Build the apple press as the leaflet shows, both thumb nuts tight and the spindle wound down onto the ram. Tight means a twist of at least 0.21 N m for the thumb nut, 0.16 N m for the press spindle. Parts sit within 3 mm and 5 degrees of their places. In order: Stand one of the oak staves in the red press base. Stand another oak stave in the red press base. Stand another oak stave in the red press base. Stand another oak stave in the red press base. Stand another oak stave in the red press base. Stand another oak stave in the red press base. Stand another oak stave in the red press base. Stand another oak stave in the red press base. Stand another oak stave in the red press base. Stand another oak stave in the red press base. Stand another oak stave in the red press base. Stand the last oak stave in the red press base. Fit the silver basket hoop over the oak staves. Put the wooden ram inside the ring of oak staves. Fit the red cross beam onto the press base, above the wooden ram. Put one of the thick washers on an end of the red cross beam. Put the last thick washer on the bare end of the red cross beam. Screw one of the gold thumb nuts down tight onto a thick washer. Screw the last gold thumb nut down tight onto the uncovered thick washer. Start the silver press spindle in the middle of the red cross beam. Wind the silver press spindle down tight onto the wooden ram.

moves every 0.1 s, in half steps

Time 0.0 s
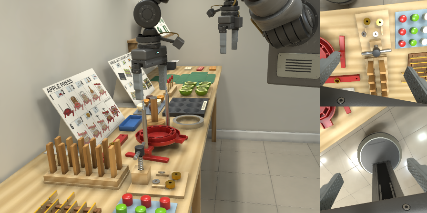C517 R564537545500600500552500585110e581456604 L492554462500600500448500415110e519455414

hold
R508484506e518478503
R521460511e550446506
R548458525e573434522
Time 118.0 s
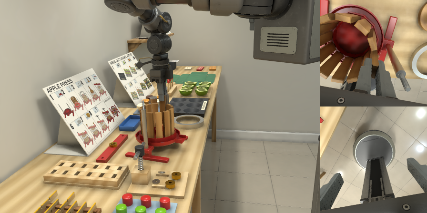C517 R597518553500600500582500557110e633430602 L498583544501600500539500592009e473483497

L498500499
hold
hold
hold
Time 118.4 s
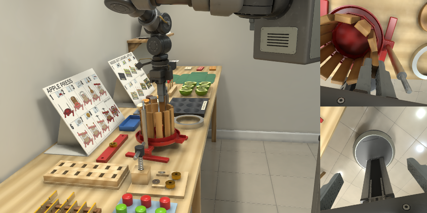C517 R597518553500600500582500557110e633430602 L498583544501600500539500592009e473483497

L500510500
L500520500
L501526498
L500526500
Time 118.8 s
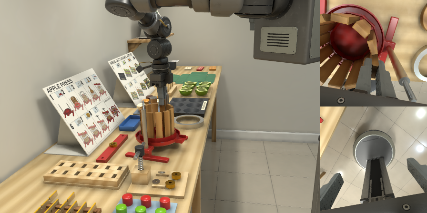C517 R597518553500600500582500557110e633430602 L498587544501600500540500592009e473486498

L500526500
L502524501
L503514499
L500504500
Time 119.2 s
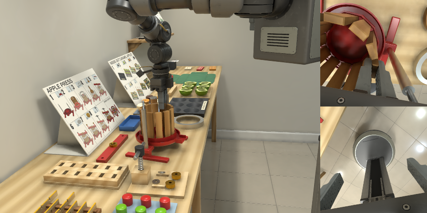C517 R597518553500600500582500557110e633430602 L498590544500600500540500592009e473489499

hold
hold
L500502500500500500515
hold
hold
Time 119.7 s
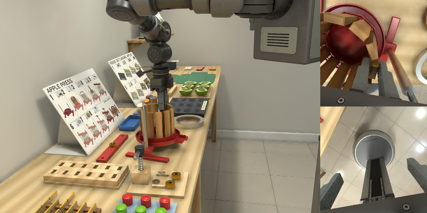C517 R597518553500600500582500557110e633430602 L498591544501600500539500592022e473489498

hold
hold
hold
hold
hold
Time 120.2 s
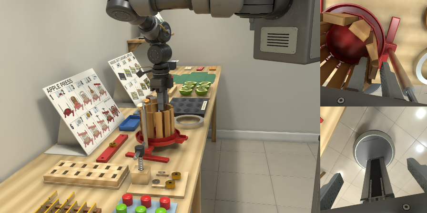C517 R597518553500600500582500557110e633430602 L498591544501600500540500592024e473489499

R507480520500508500500 L500468500
R514462543500518500500 L500432500
R526460572500530500500 L503402503e500432485
R533472595500538500500 L508392508499500502518e506426492
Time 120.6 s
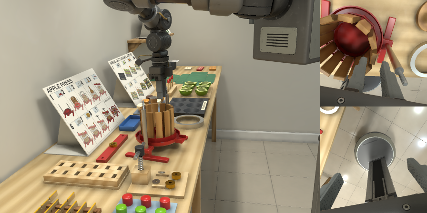C517 R601512564500600500590500543110e644429605 L498576544500600500539499592024e473481496

R537484607500544500500e600504532 L519398528e516430513
R534494608500544500500e594500520 L533420549e527446540
R533500612502546501500e587498511 L547466572e537476572
R533504612502546501500e578500505 L555512584e543508592
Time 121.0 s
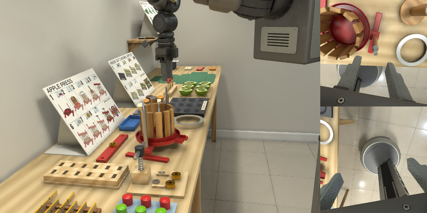C517 R608511586500600500599500513110e663430611 L506564555500600500540500592042e478470503

R533512610503546499500e567500500 L558546588e549532599
R531520605500542500500e551510507 L556560583e548544590
R524532582502534501500 L546578570e543558577
R516538555503522499500 L537592557e542568566
